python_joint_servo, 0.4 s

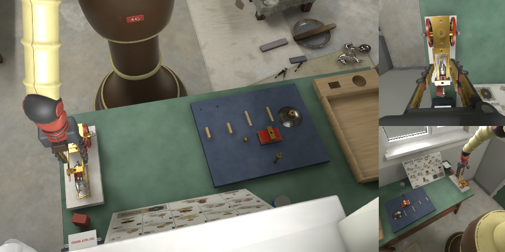R joints 24 43 39 59 1 39 -23, 649 -274 129, 0 1 -100, 4 100 1, 45. Torso joints 405. Camera 1151 -96 1126, -46 16 -88, 26 97 4
arm.servo_j([0.421, 0.755, 0.687, 1.024, 0.015, 0.674, -0.396])
arm.gripper.move(0.045)
torso.move(0.405)

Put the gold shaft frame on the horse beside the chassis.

arm.servo_j([0.418, 0.753, 0.688, 1.026, 0.015, 0.672, -0.392])
arm.gripper.move(0.032)
